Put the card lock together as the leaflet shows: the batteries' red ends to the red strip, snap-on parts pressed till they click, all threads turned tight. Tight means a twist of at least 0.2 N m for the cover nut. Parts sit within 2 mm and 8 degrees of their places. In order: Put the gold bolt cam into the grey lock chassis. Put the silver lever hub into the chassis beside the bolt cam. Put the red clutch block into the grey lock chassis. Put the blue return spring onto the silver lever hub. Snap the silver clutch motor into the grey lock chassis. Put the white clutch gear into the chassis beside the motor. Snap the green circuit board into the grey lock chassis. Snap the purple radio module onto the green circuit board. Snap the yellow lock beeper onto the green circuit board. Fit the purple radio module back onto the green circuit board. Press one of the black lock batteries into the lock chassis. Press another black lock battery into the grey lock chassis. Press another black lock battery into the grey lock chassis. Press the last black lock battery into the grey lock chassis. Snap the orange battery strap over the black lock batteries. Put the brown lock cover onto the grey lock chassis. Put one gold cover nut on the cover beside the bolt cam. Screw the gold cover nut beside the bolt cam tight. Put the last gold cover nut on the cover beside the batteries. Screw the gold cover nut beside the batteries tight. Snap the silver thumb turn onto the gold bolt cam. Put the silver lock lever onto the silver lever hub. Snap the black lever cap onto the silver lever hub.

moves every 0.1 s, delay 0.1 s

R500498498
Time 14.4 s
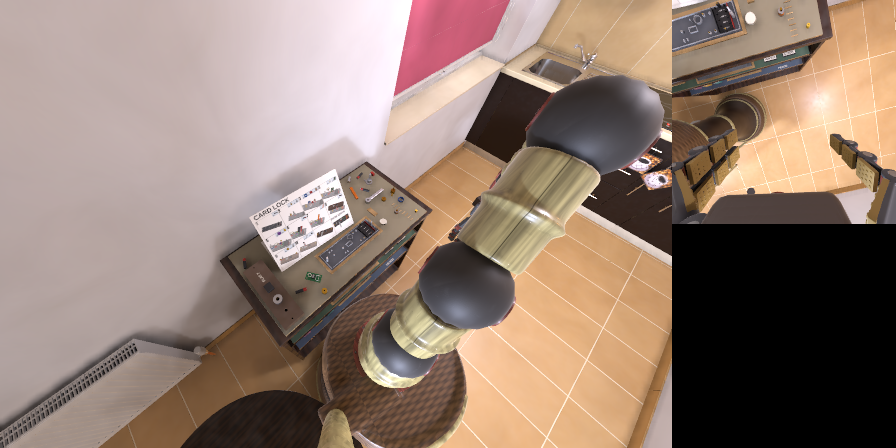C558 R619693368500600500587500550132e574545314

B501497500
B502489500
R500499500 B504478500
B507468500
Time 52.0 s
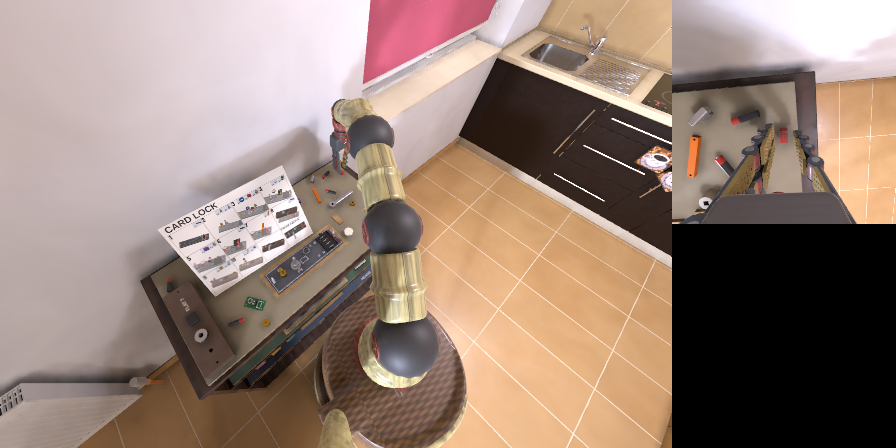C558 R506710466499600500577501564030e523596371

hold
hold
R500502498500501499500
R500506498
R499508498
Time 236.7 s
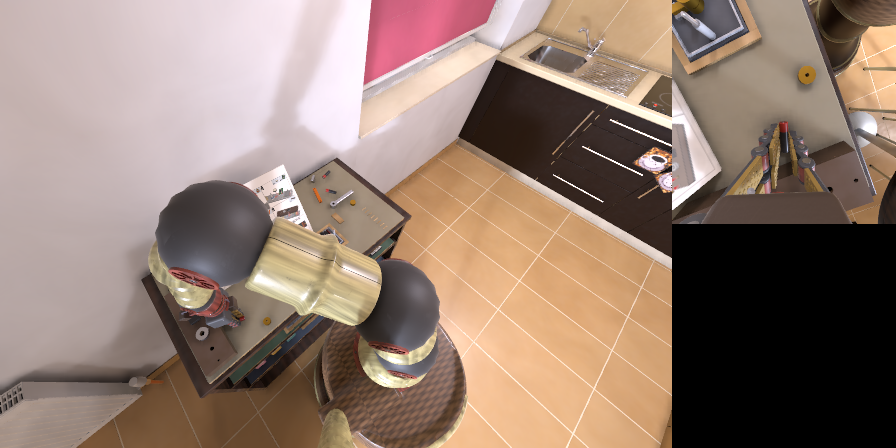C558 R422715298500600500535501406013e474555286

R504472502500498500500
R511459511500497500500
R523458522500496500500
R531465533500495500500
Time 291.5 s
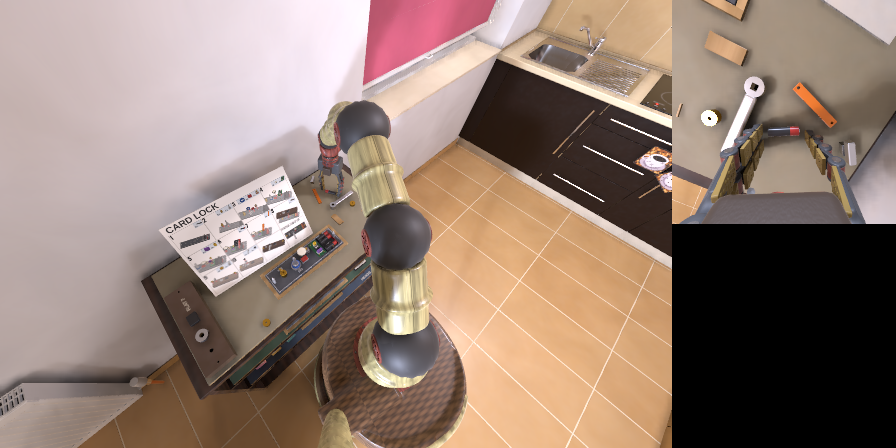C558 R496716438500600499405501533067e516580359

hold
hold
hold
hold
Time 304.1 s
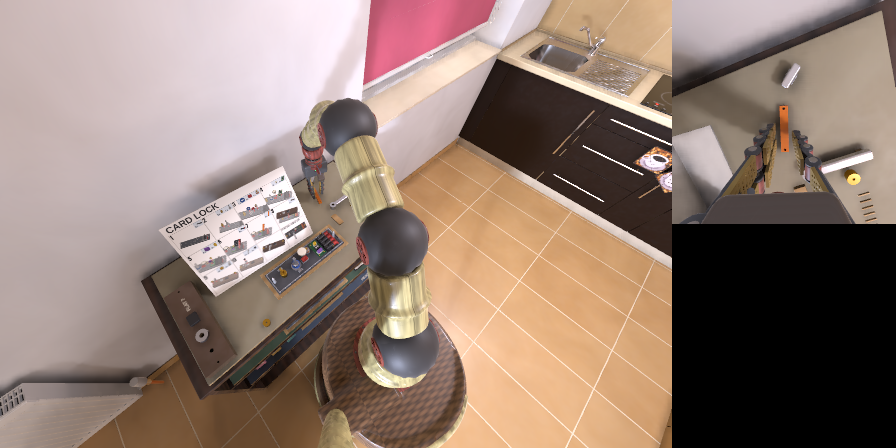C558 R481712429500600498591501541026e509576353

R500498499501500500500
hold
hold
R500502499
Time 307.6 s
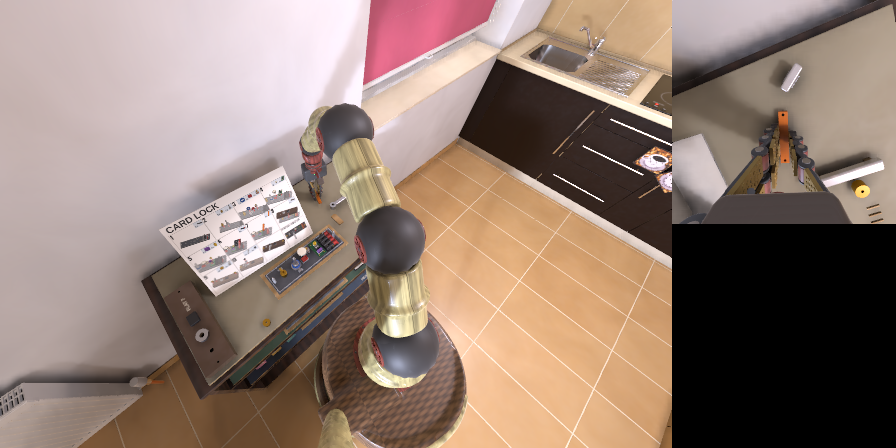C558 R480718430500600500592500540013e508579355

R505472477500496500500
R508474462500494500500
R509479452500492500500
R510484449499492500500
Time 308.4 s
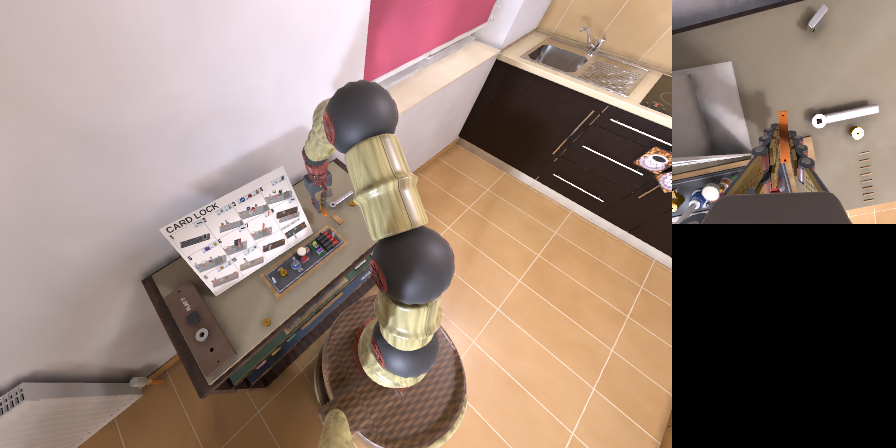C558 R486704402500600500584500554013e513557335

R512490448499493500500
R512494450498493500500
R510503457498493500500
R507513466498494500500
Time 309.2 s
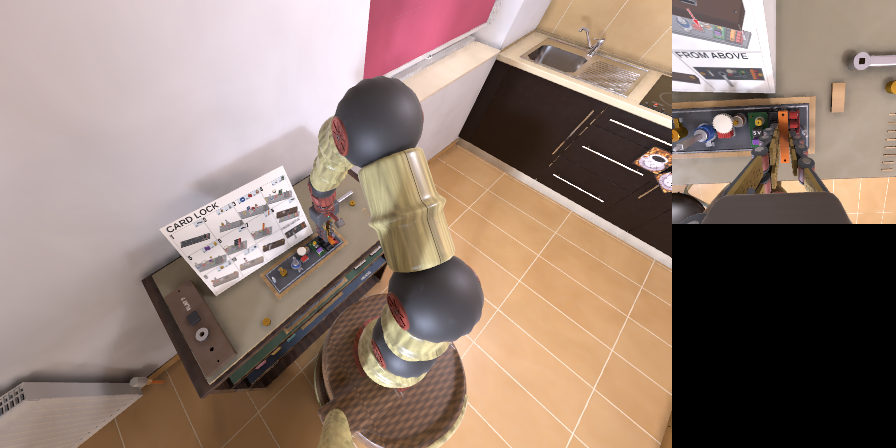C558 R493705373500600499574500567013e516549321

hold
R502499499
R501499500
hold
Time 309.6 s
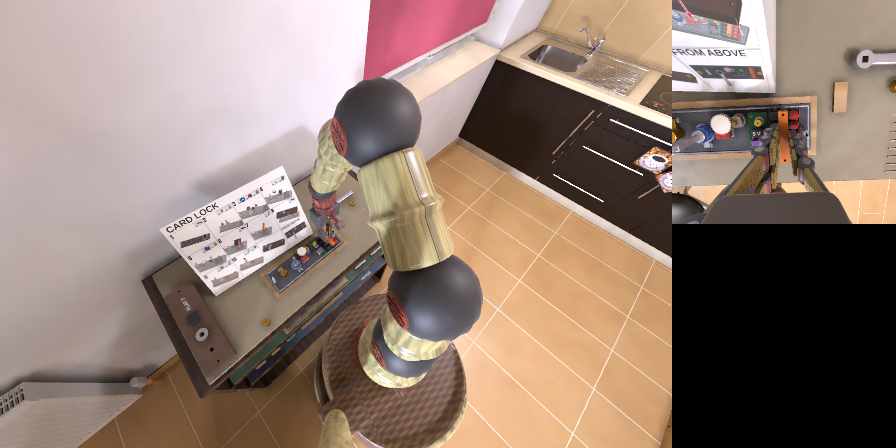C558 R493707373500600499574501567013e516549322

hold
hold
R501499499
R501501499500499500500
R501504500
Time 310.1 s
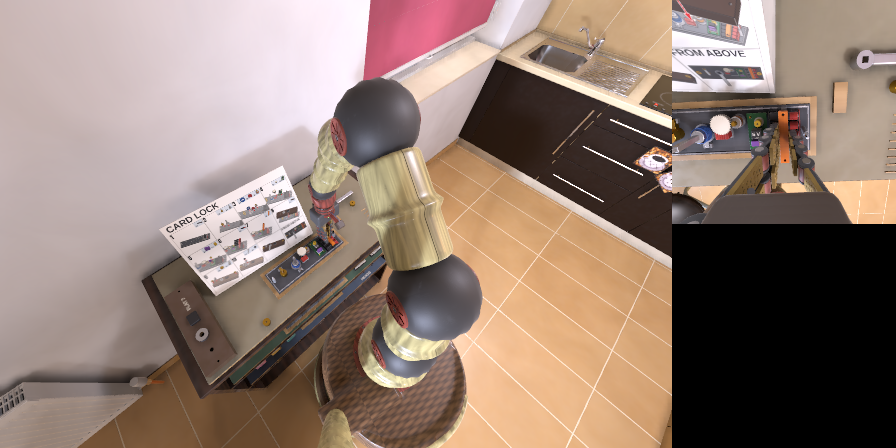C558 R493707373500600499574501567013e516550322

R501506500
R501506499
R501505499
R501502499
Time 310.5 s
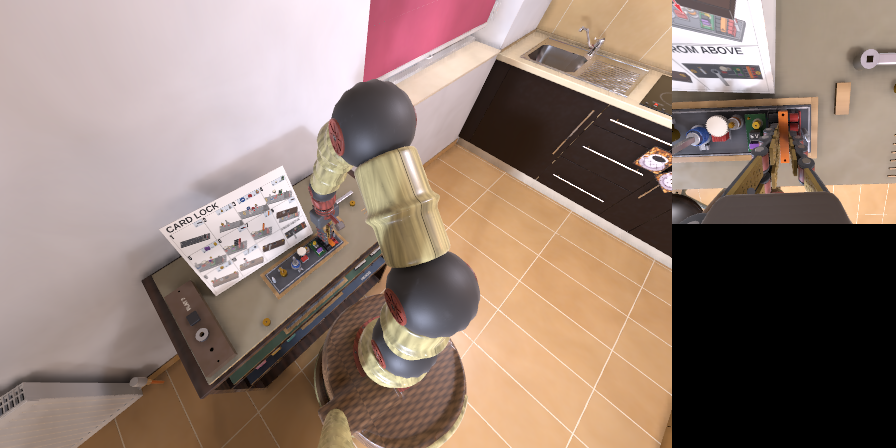C558 R493710373501600499573501568013e515551323

R501501498500500500500
hold
hold
hold
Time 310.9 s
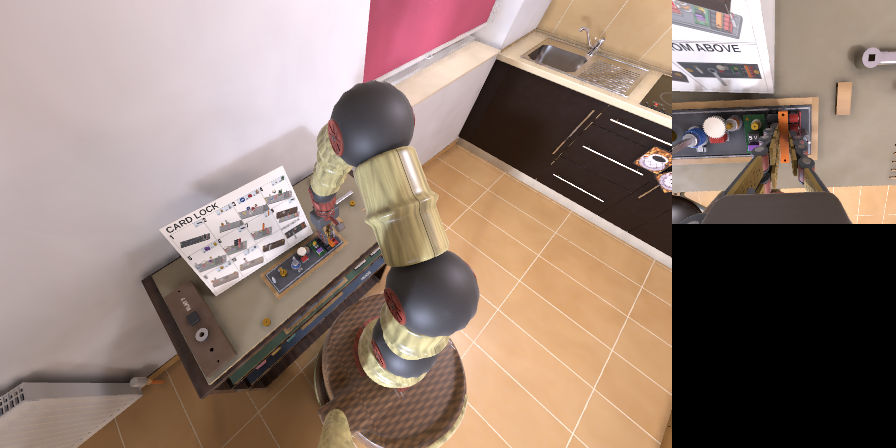C558 R493711373501600499574500568013e515552324

R501503499
R501507499
R501509499
R500511498
R500512498
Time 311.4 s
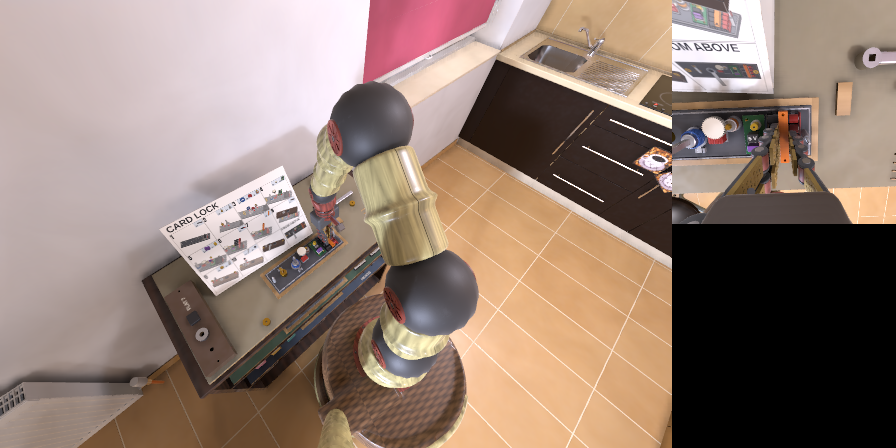C558 R493711374500600500574500568013e514552325

hold
hold
R500507498
R500503498
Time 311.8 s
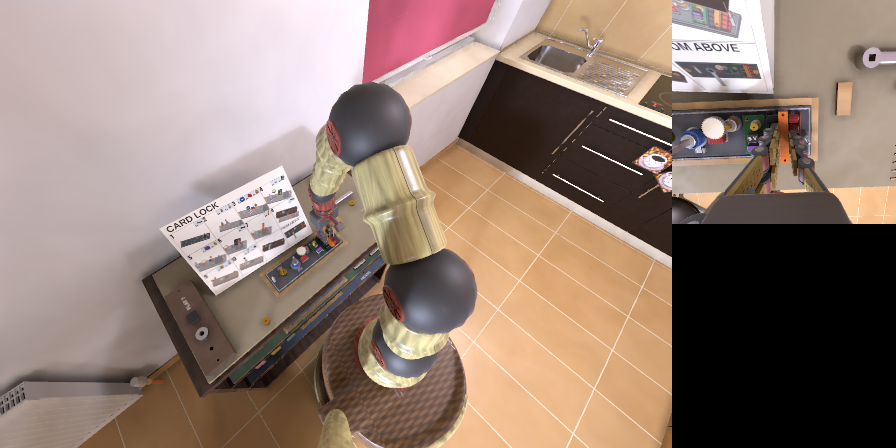C558 R492711374501600499574500568013e513553326

R500501498
R500499499
R500498499
R500496499
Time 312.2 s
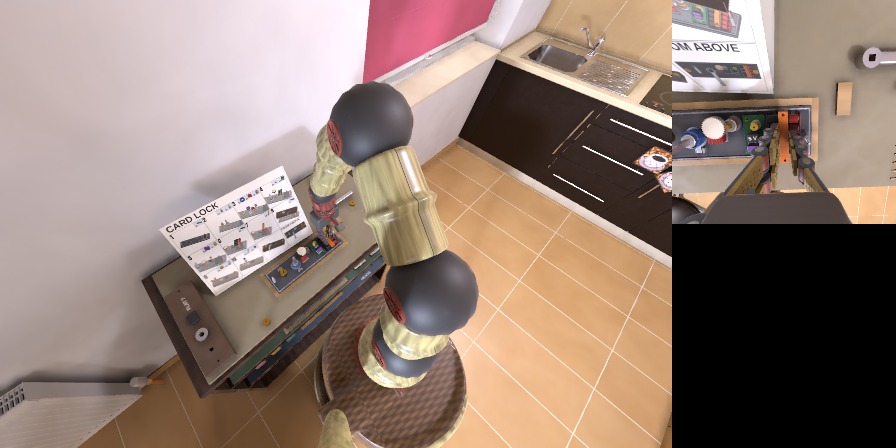C558 R492711373501600499574500568013e514552324

hold
hold
R500496499499500500510
R500496499499500500506
hold
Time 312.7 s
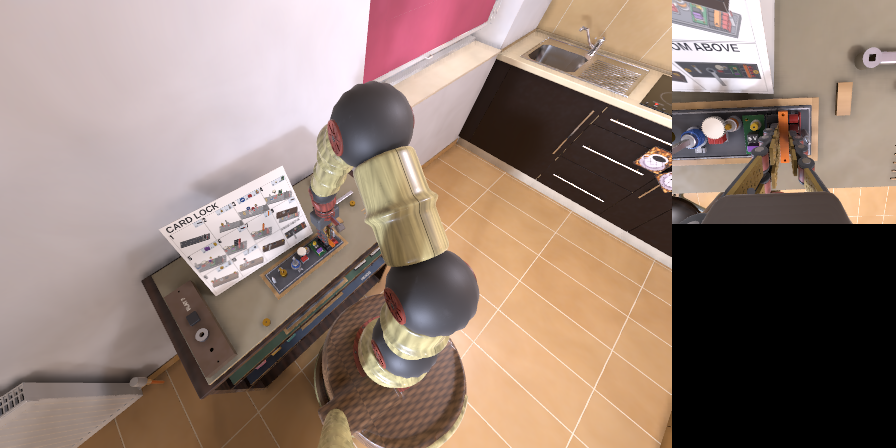C558 R493711373500600499574500568013e515552324

hold
hold
R501499500500500500500
hold
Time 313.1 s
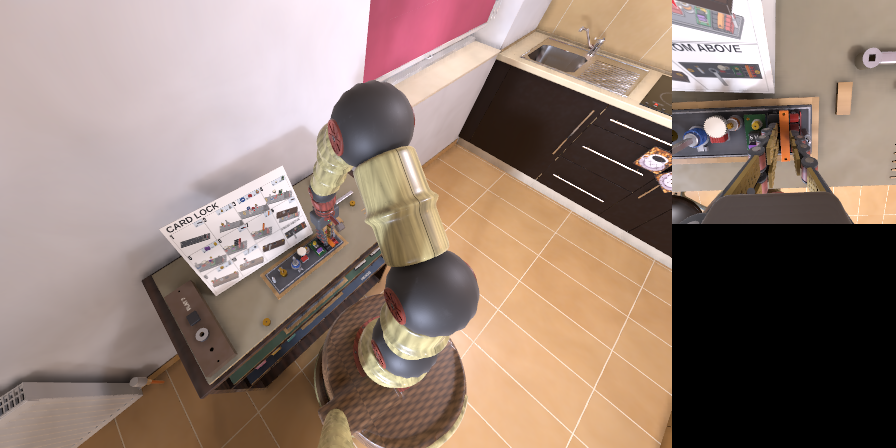C558 R493710373501600499574500568019e515552324

R501499499
R501494499
R501486499
R501479499
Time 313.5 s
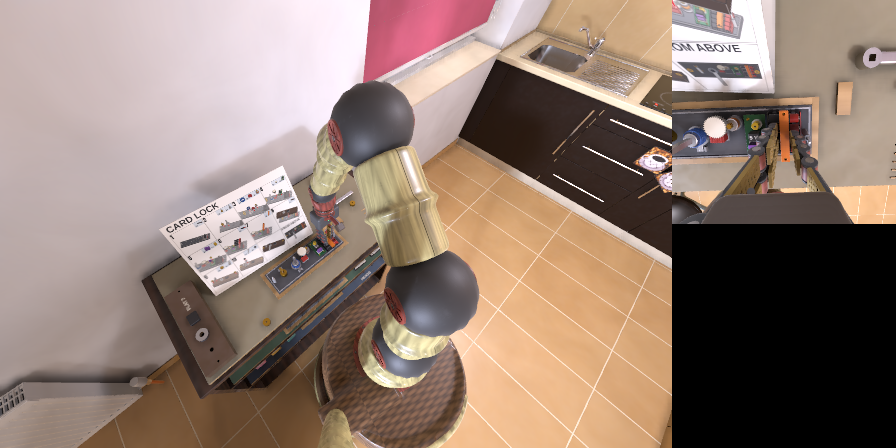C558 R493710373501600499574500568019e515551323

R501477499
R501482500
R501490500
hold
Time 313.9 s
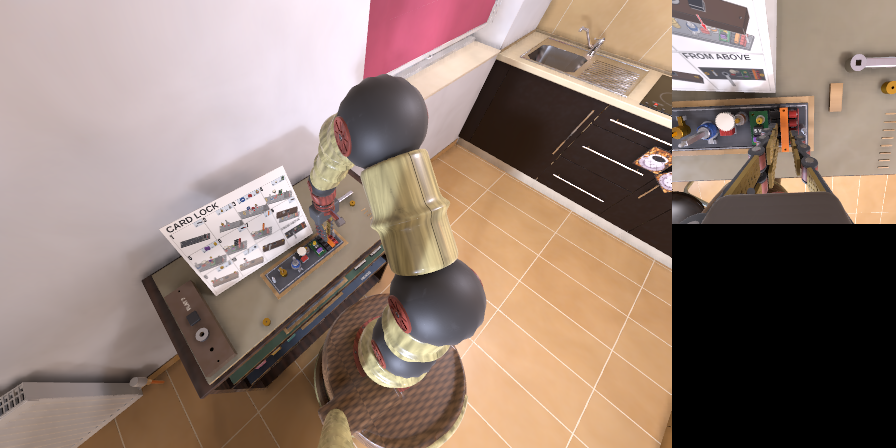C558 R493702373500600499574500568019e517547319

hold
hold
R496489495500500500540
R489480490500500500540
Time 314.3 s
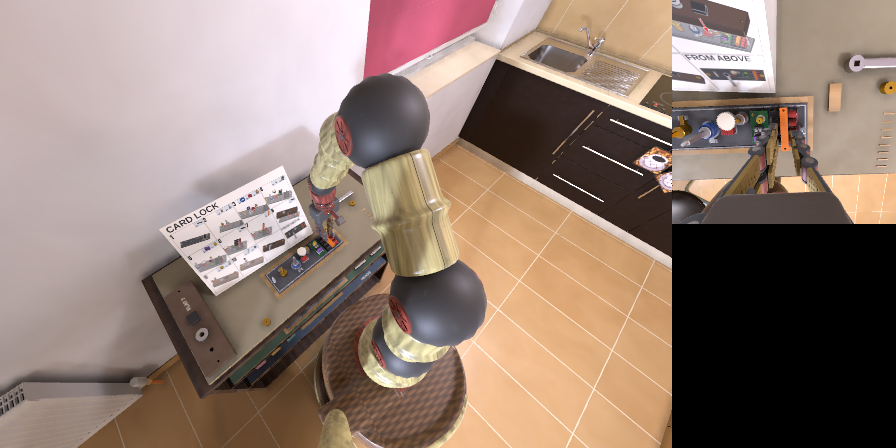C558 R493702373501600499574500568019e517547318

R475478482500500500540
R463484473500500500540
R454490468500500501540
R452496466500500501540
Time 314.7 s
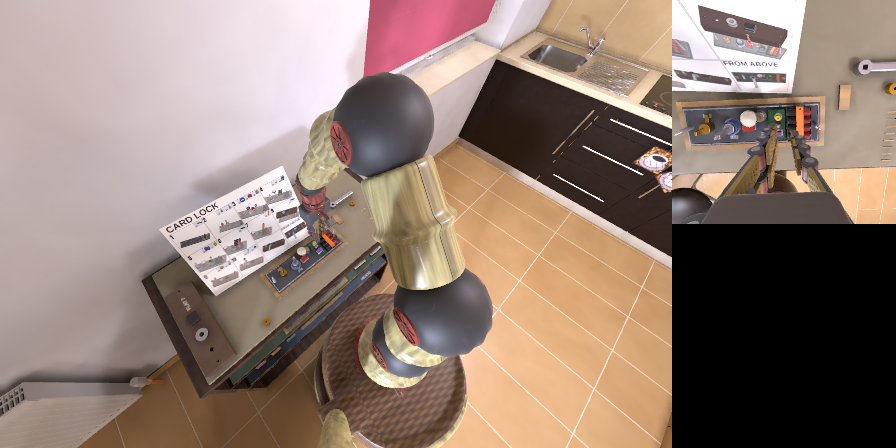C558 R483695366501600499574500568022e515543311

R453499466500500501540
R453499467500500501540
R454498467499500501540
R454498467499500501540
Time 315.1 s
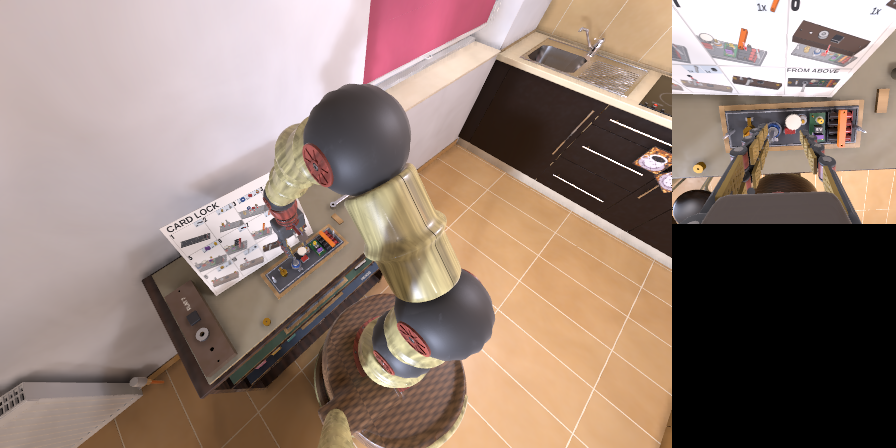C558 R465694353501600500574499568055e508543305

R453499466499500501540
R453500466499500501537
R453499466
R453499467
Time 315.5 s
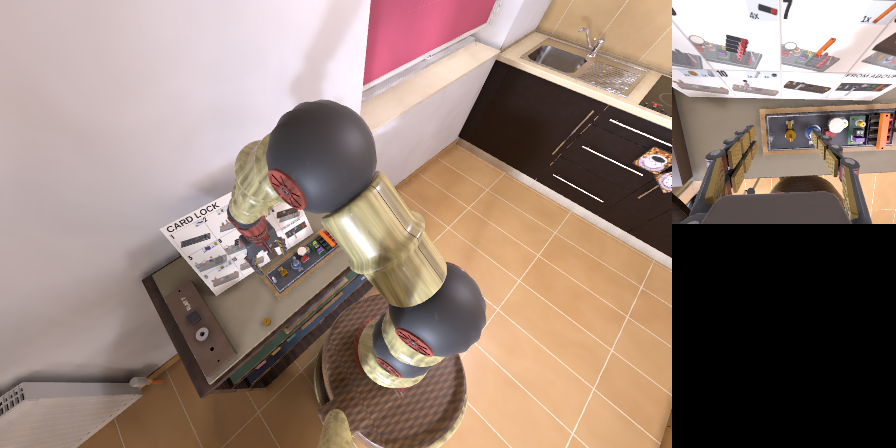C558 R446694339501600500574499567091e499544300

R453499467500500502500
R454499467
R454499466
R454499466
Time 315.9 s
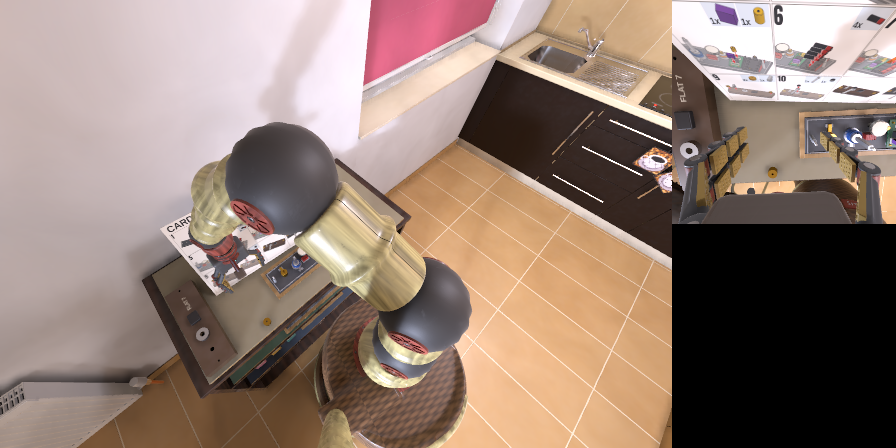C558 R427694326501600500574499567110e490546296

R453501466
R454502465
R456504464
R459507462
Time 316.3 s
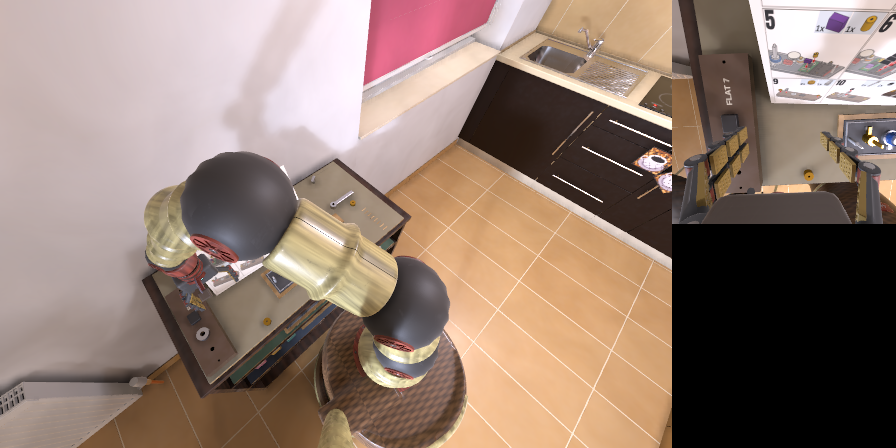C558 R408695312501600500574499567110e479551291

R467513463
R475518466
R486518476
R493515486
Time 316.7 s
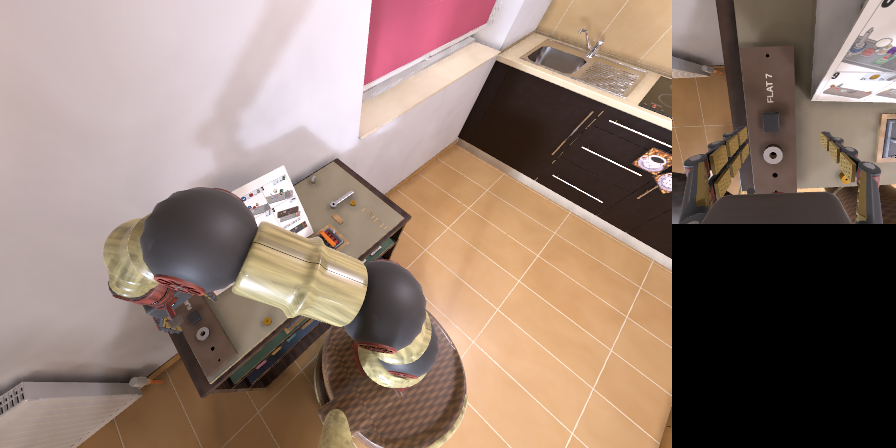C558 R395700298501600500574499567110e469558285

R498508494
hold
hold
hold
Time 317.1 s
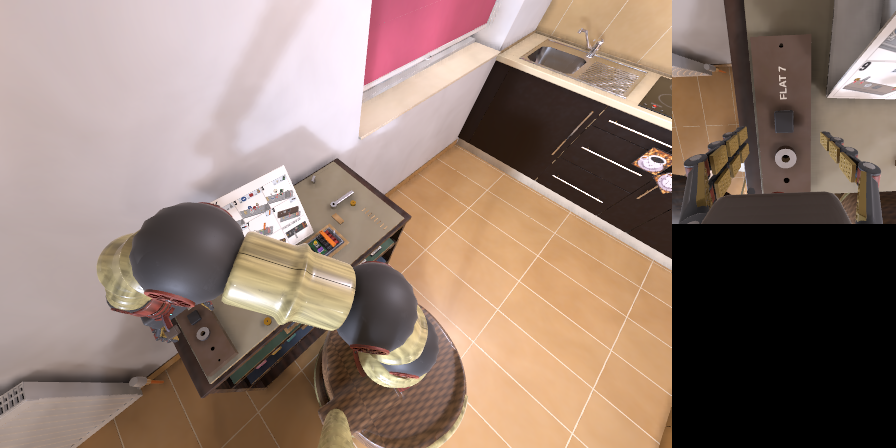C558 R392705294500600500574500567110e466561284

hold
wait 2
R502498501
hold
hold
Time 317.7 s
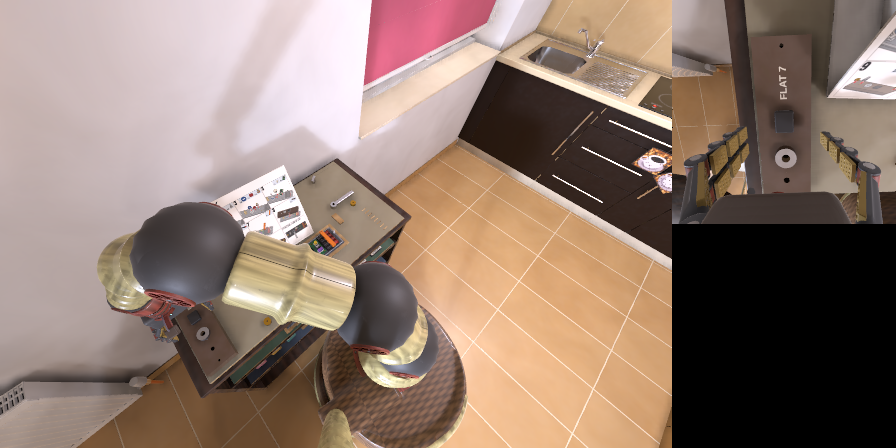C558 R392705294500600500574500567110e466561284

hold
R501503499
R501508499
R502513499
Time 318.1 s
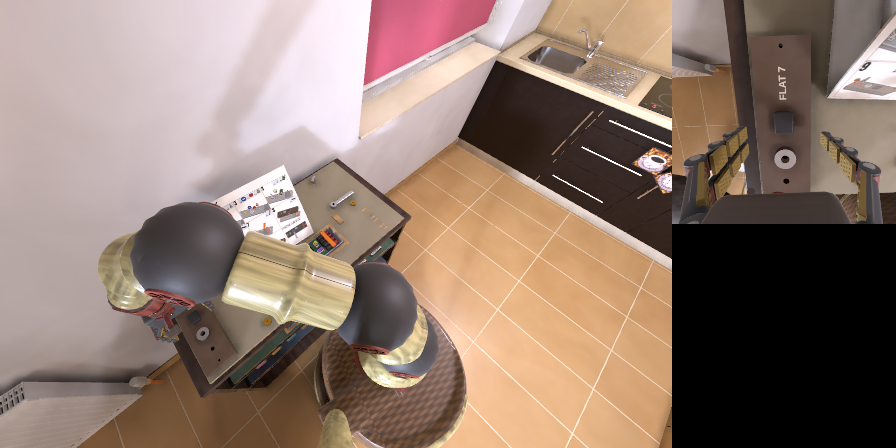C558 R392705294500600500574500567110e466561284

R501514500
R502515500
R502514500
R502510500
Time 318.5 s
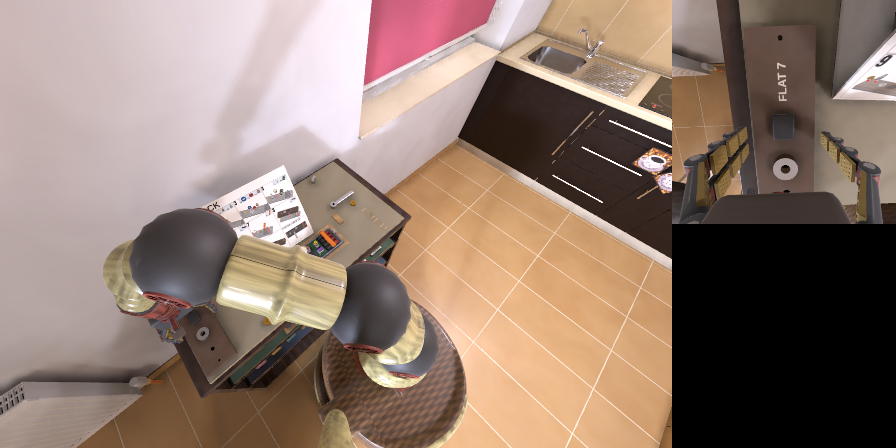C558 R392712294500600500574500567110e463564284

R501506499
R501502499
hold
hold
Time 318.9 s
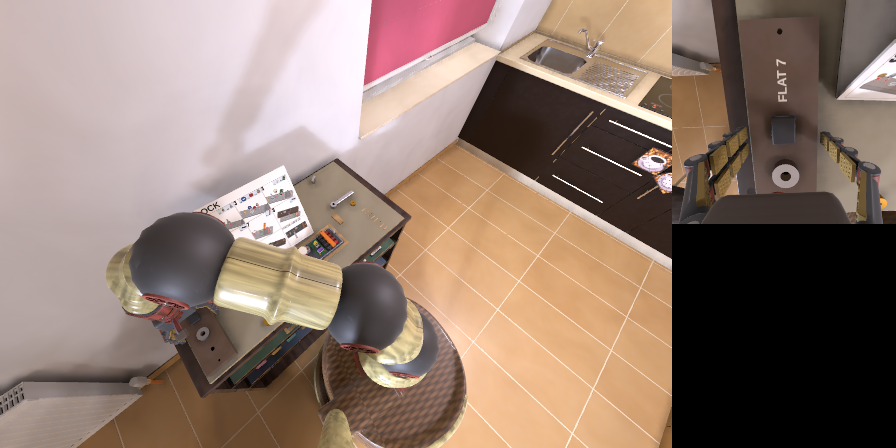C558 R392715294500600500574500567110e462566284

hold
R501498500500500500474
hold
hold
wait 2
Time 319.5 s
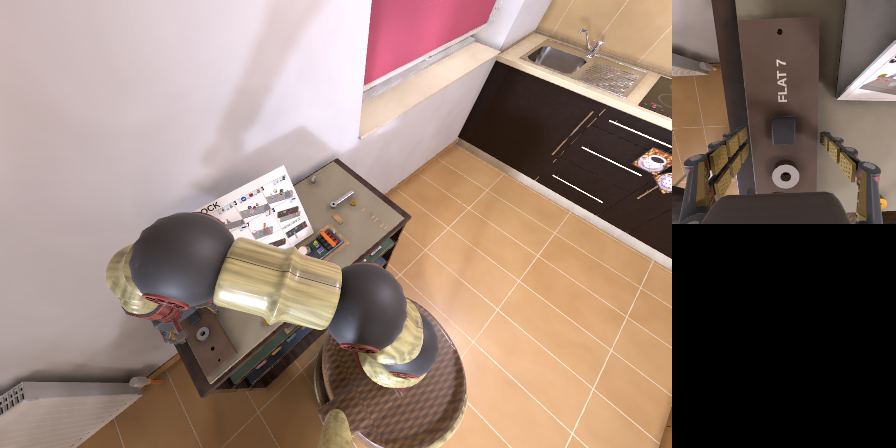C558 R392715294500600500574500567110e462567284

hold
hold
hold
hold
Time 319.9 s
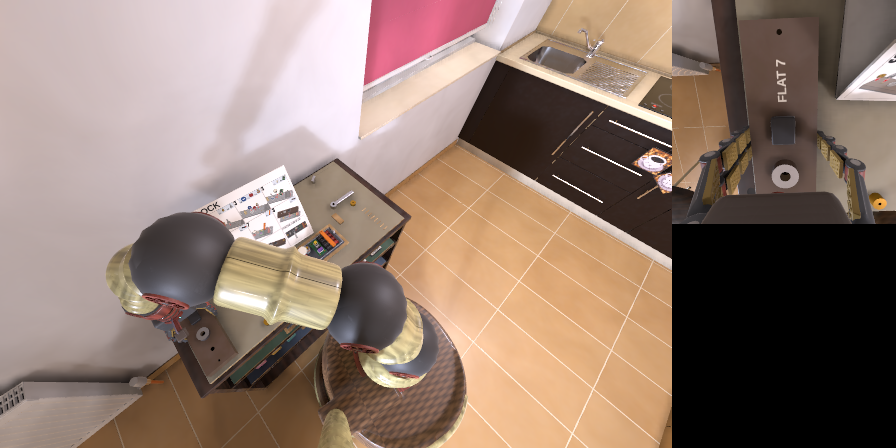C558 R392715294500600500574500567094e461567284

hold
hold
hold
hold
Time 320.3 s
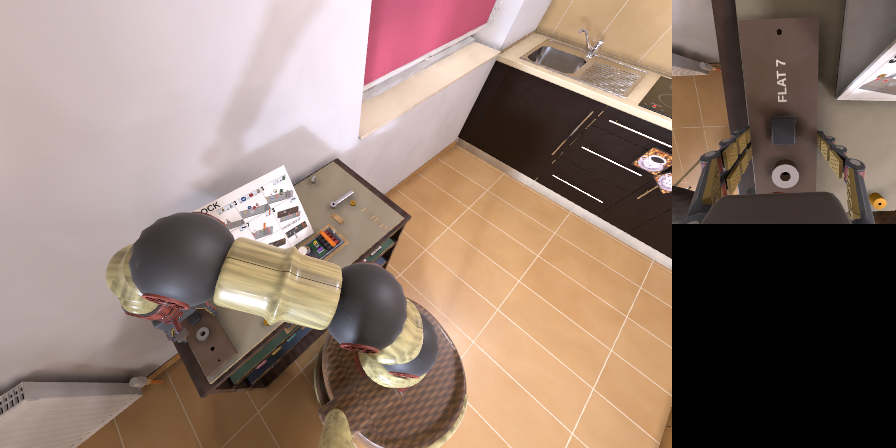C558 R392715294500600500574500568094e461567284

hold
R502486498500502501500
R503474494500505501500
R507461483500511500500
R513458470500516499500
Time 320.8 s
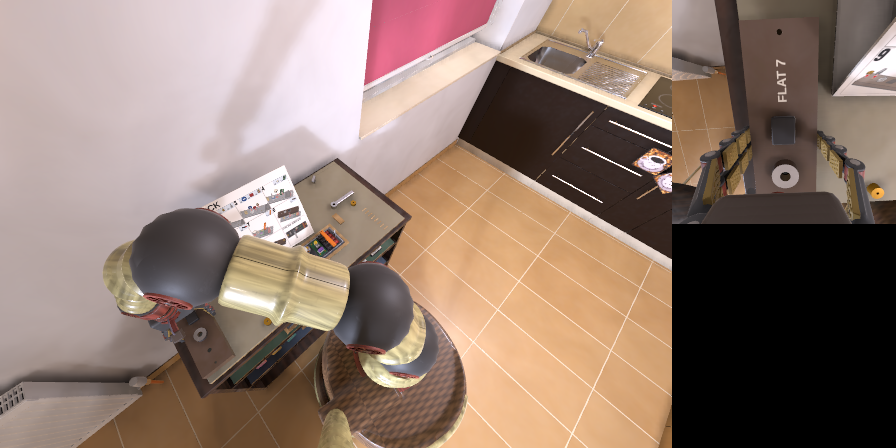C558 R393709292499600500577501564093e465563283

R517461459501518500500
R522468458500518500500
R534476476500518499500
R544481500499518499500
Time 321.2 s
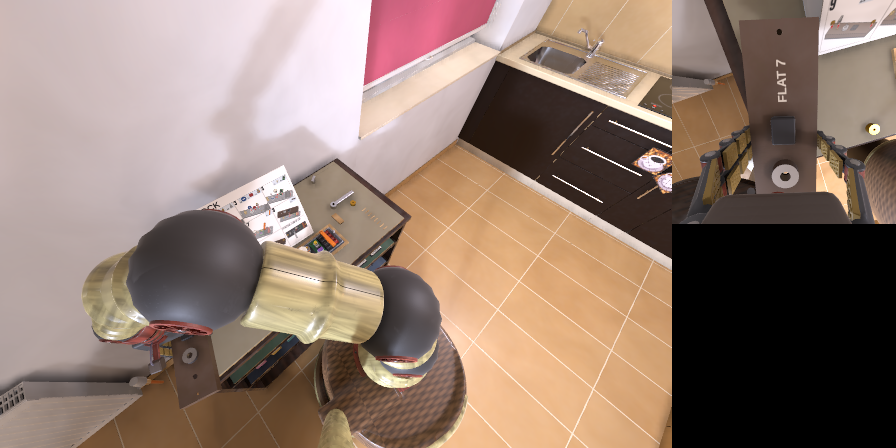C558 R399697279499600501589500545093e474553276

R548487522499519500500
R545491535499519500500
R542495541500519499500
R539498543500519499500
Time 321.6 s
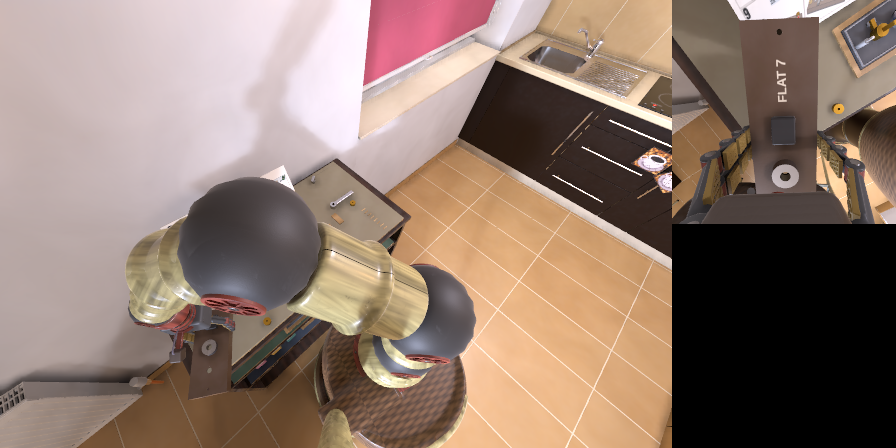C558 R416692285499600500598501520093e488545278

R538498544501518499500
R539498545501518499500
R539497545501518499500
R539498545501519499500
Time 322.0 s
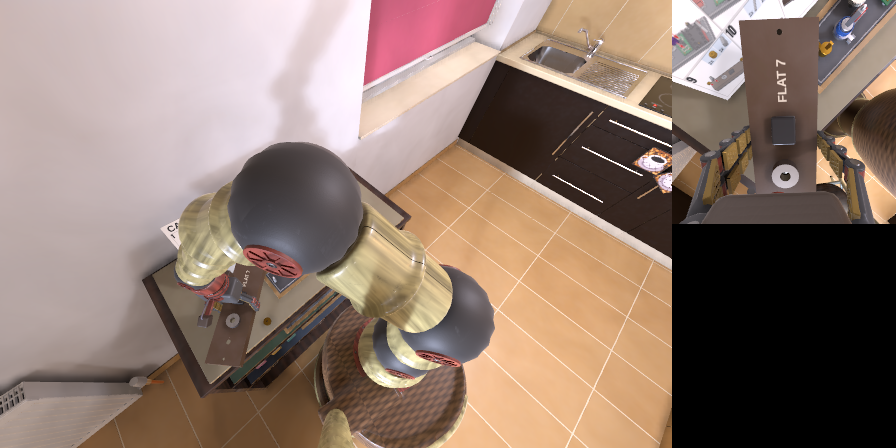C558 R433692305500600499600500490093e497542285

R539498545501519500500
R539498545501519500500
R539498545501518499500
R538497545501518499500
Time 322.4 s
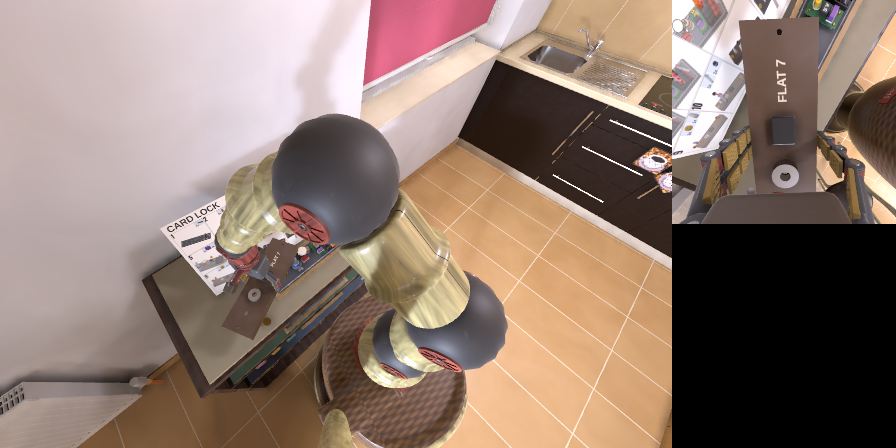C558 R447692322499600499593501464093e504540290

R539498545501519499500
R539498546501519499500
R539499546501519499500
R537500544501518499500
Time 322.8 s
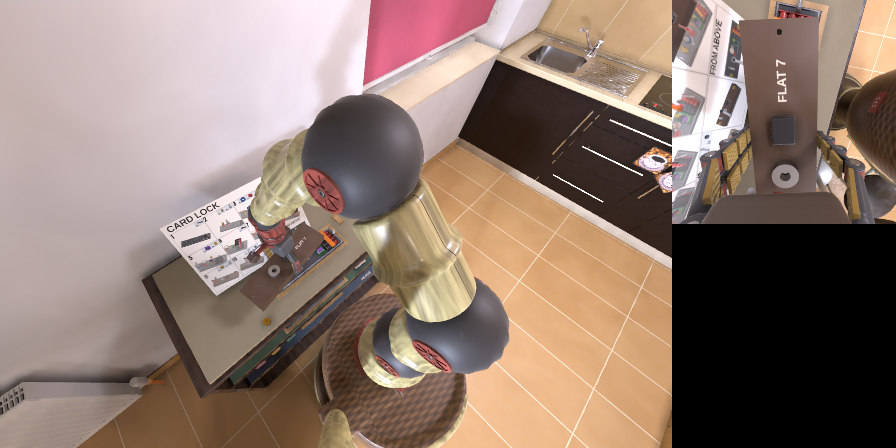C558 R462692341499600499580500441093e510540297

R533507538501514499500
R526514530501509499500
R515517517501505499500
R506515507
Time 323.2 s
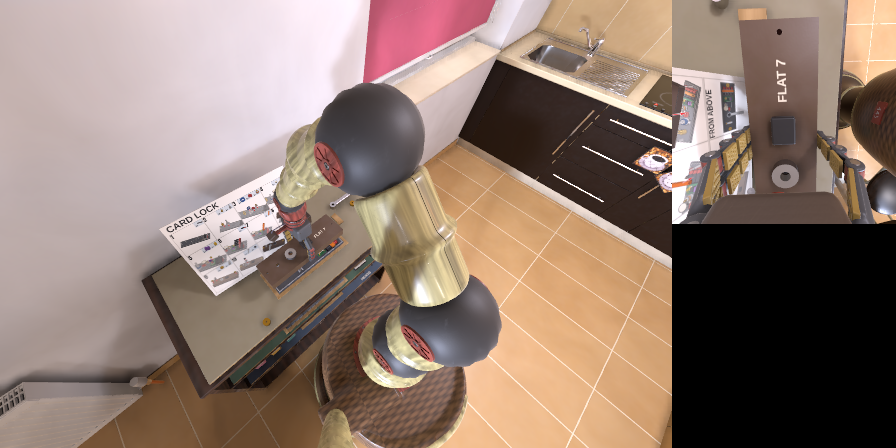C558 R473696354500600499568500427093e512542305

R502509500
R501503499
R501499500
hold
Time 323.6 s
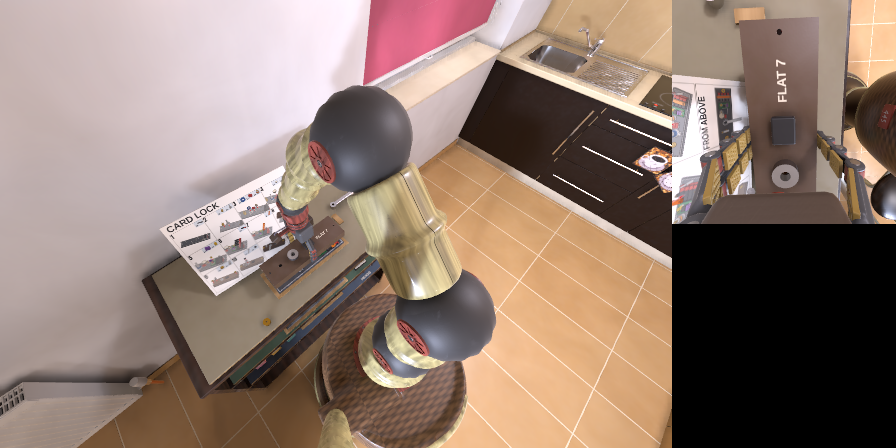C558 R474700355500600500568500426093e511544308

hold
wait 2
R501498499
R501500499
R501503499
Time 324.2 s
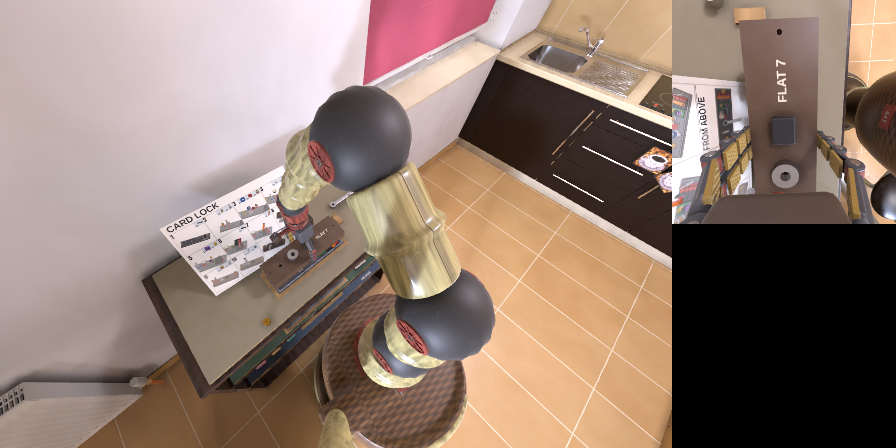C558 R474700355500600500568500426093e510544308

R501505500
R501508500
R502510500
R502511499
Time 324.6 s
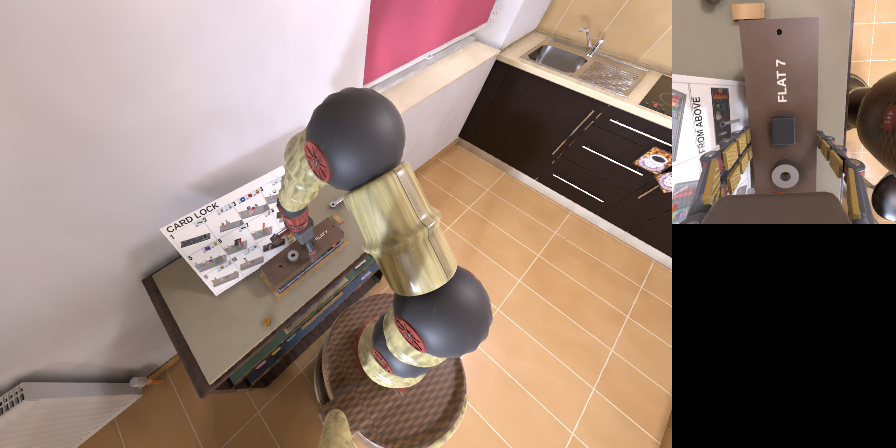C558 R474703355500600500568500426093e509546310

R501509500
R501505500
hold
hold
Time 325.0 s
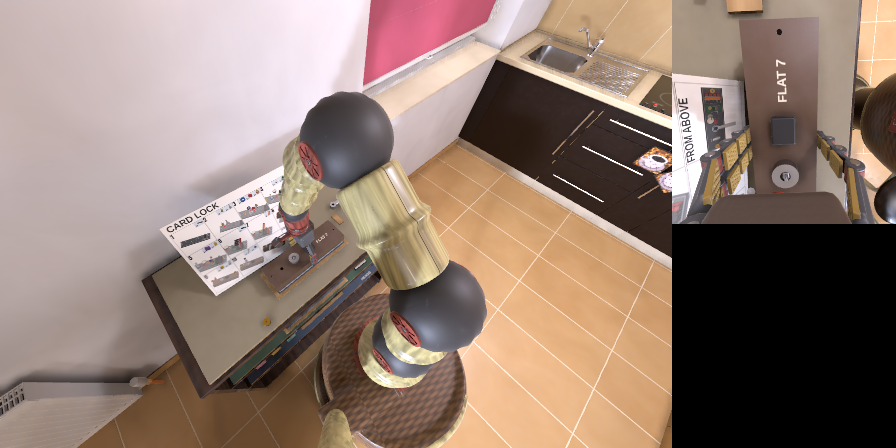C558 R474708355500600500568500426093e507548313

hold
hold
R501501500
R501505500
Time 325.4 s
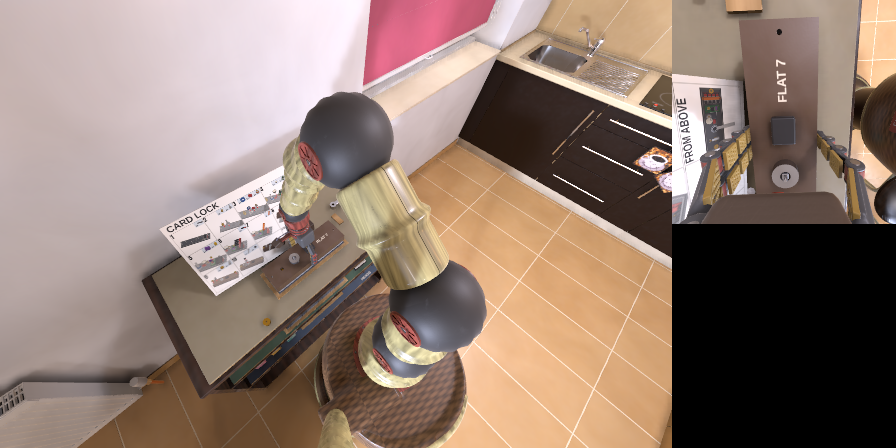C558 R474708355500600500568500426093e507549313

R501507499
R501506499
R501506499
R502506500
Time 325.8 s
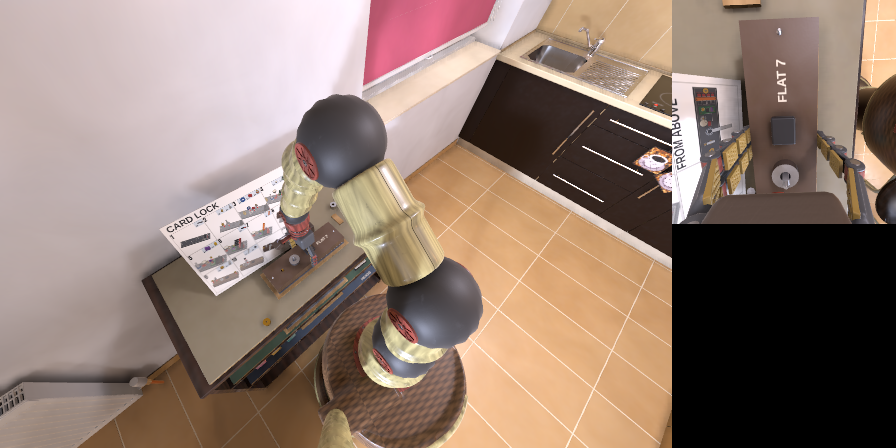C558 R474711355500600500568500426093e505550314

hold
R501500500
hold
hold
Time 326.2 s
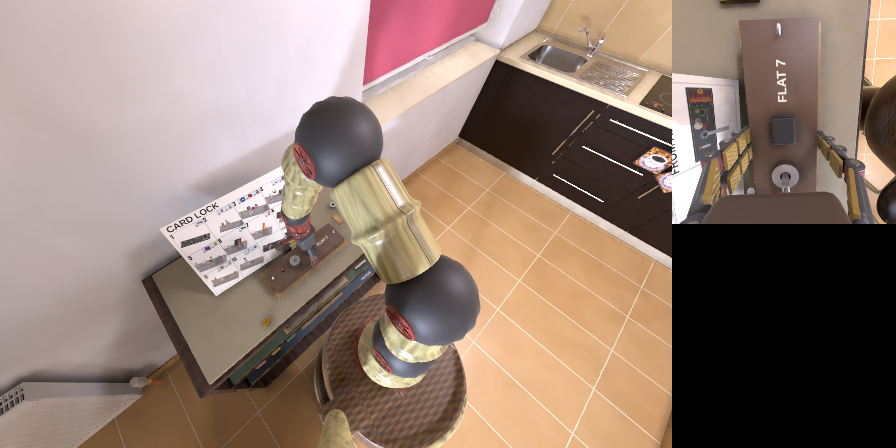C558 R474713355500600500568500426094e504552316

R501500499500500500510
hold
hold
hold
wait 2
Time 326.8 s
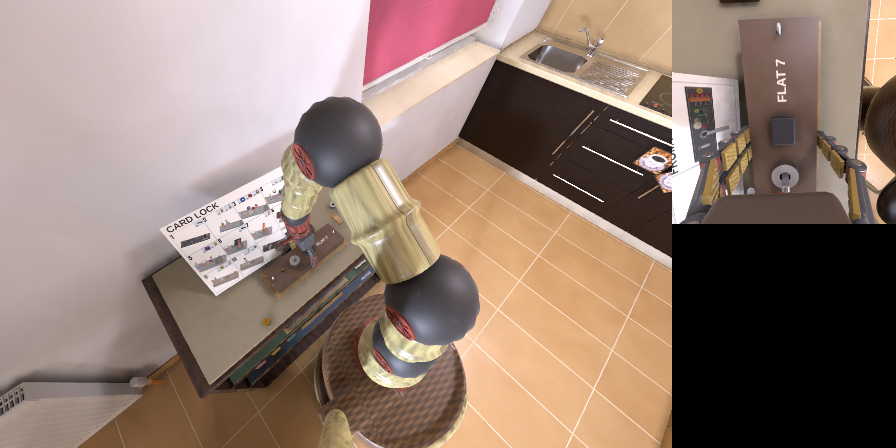C558 R474714355500600500568500426098e504552316

hold
hold
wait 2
R501494500
R501486500
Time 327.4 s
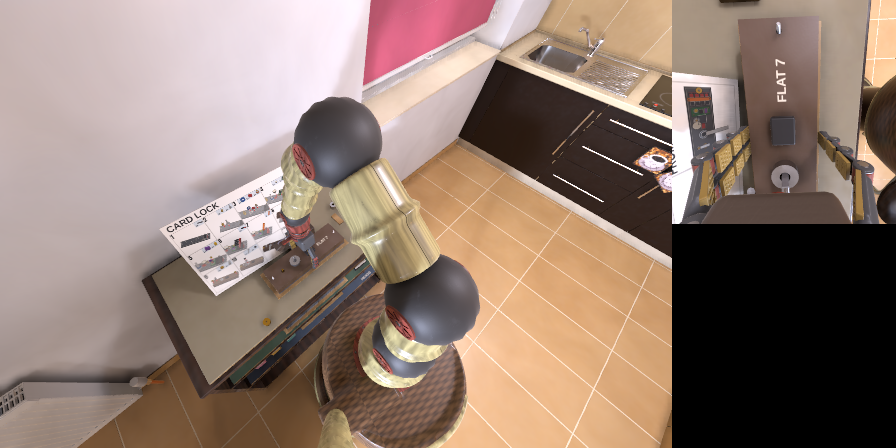C558 R474714355500600500568500426104e504552316

R501479500
R502477499
R502482499
hold
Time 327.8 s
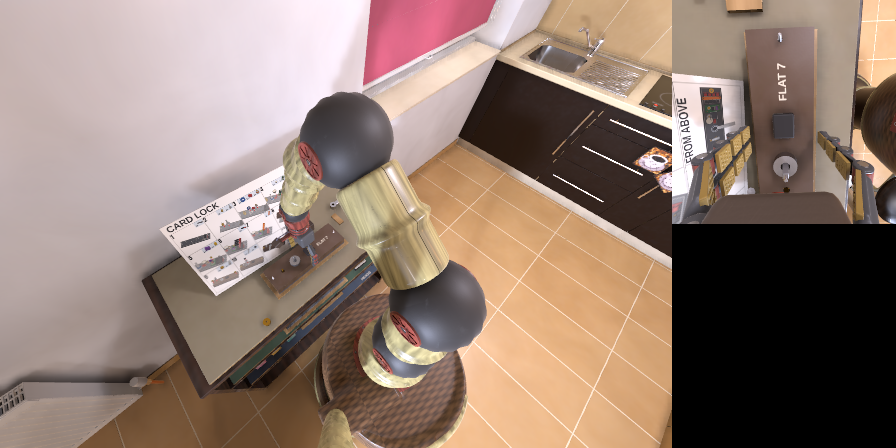C558 R474707355500600500568500426104e507548312

hold
hold
R501498500
R501496499500499500460
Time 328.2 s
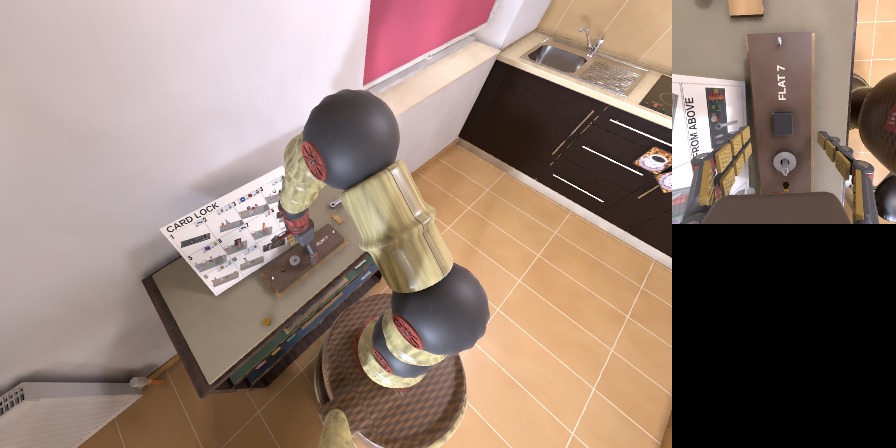C558 R474705355500600500568500426104e508547311

R501488498500497500460
R499478494500494500460
R493471482500490500500
R487471468500488500460
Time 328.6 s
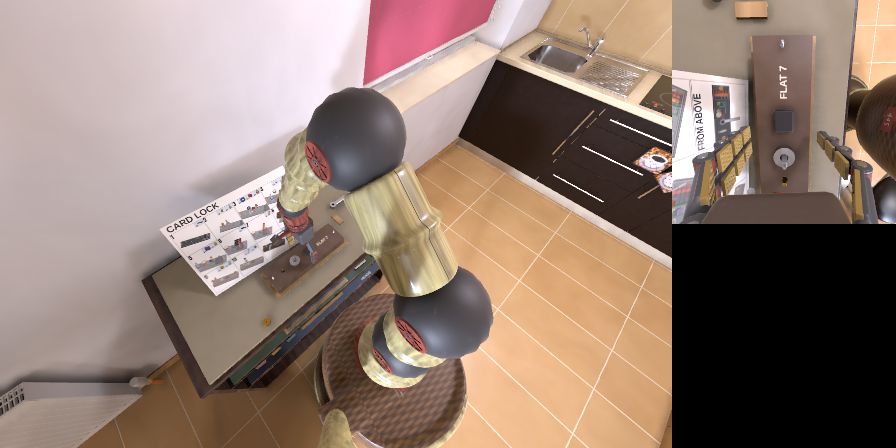C558 R474703355500600500570500428102e510545308

R481478458500486500460
R478488453500485500460
R477496451499485500465
R477499451499486500500
